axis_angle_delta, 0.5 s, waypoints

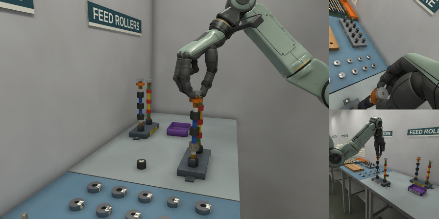R 580 -160 241, 0 0 -100, 99 17 0, 18, tips 16 36 148, 31 75 150, 8 72 149, -14 52 67. Base. Camera 724 454 338, -9 -97 -23, -100 9 2

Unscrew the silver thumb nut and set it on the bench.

position: 1.2 -0.7 0.1; rotation: 0.05 0.11 -0.99 1.0; gripper: 1.9; thumb: -0.1 0.0 0.0; index: 0.0 0.1 0.0; middle: -0.1 0.0 0.0; ring: 0.0 0.0 0.1
base: 0.0 0.0 0.0
